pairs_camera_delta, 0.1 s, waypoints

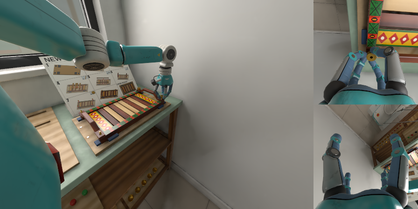R 291 -130 88, 0 85 53, -74 -35 57, 126, tips 0 -73 123, 72 0 123, 0 72 123, -72 0 123. L 39 -42 572, -1 85 53, -99 5 -10, 12, tips 0 23 122, 5 0 122, 0 -2 123, -19 0 122. Base. Head 42 32. Camera 331, 0 -85 -53

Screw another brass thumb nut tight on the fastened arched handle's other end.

R: position x=+0 y=+0 z=-1 rotation rx=+0.1 ry=+0.0 rz=+0.0 | L: position x=+0 y=+3 z=+0 rotation rx=-0.5 ry=+0.4 rz=+0.2 grip=-12 thumb thumb_x=+0 thumb_y=-17 thumb_z=-8 index index_x=-20 index_y=+0 index_z=-15 middle middle_x=+2 middle_y=+18 middle_z=-12 ring ring_x=+19 ring_y=+10 ring_z=-10 | base forward=+0 left=+0 turn_left=+0.0 | head pan=-0.9 tilt=-0.3
